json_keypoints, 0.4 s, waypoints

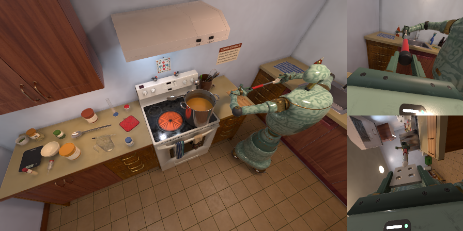R 412 -210 210, 0 100 0, 0 0 -100, 63. L 410 165 209, 1 -100 0, -100 -1 0, 32. Base. Camera -396 1307 1234, 59 -19 -79, -34 -94 -3
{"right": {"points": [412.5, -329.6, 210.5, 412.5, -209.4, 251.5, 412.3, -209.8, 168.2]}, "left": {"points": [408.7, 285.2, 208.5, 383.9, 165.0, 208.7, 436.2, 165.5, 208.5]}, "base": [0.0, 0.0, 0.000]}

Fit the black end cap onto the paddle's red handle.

{"right": {"points": [412.4, -329.5, 210.7, 412.3, -209.5, 247.3, 412.2, -209.5, 174.0]}, "left": {"points": [408.3, 268.2, 208.7, 399.1, 148.1, 208.8, 420.0, 148.3, 208.8]}}
